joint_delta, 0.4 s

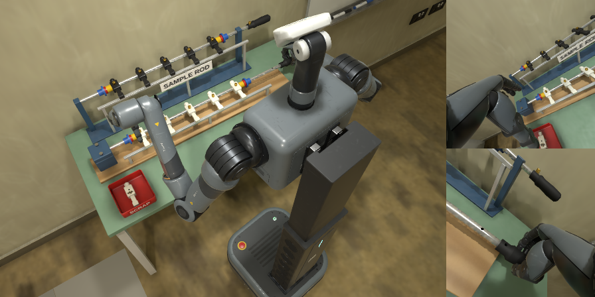R joints -2 42 -3 86 37 -46 9, 529 -505 90, 0 -1 -100, 99 -13 0, 26, tips 16 25 123, 25 68 124, 6 68 124, -13 42 56. L joints 8 20 13 137 24 -109 8, 468 337 372, 0 0 -100, -100 0 0, 96, tips 17 13 122, 29 -106 123, 6 -107 125, -18 -107 121. Torso joints 834. Base. Camera -323 515 1390, 44 -30 -85, -63 -78 -4

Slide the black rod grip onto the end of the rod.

R498492495512484495513485t504531489i499484495m500485494r500500500 B500500500
